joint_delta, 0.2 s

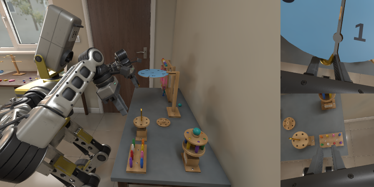R joints 100 46 -62 117 -92 107 60, 424 -173 252, 43 5 -90, 13 -99 1, 21. L joints 91 51 -60 121 -99 106 64, 430 203 208, 44 0 -90, -1 -100 -1, 30. Torso joints 240. Base. Camera 527 -586 513, -9 90 -42, 100 9 -1

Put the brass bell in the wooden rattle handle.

R502499501497502502499500 L589435421471542460525495 T498 B500500500
